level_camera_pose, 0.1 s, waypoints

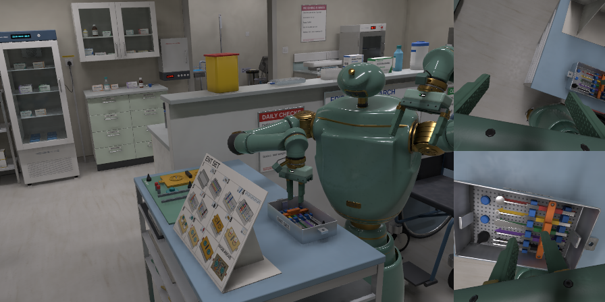R 216 575 1283, 0 100 -1, -72 1 69, 33. L 481 290 1015, -39 89 -22, -50 -1 87, 110. Base. Camera 679, -1 29 96, 100 5 0
R554644571500600499428501569033 L620573504461589478450499587110 B500500500

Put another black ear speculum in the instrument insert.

R537643585500600499447500585033 B500500501
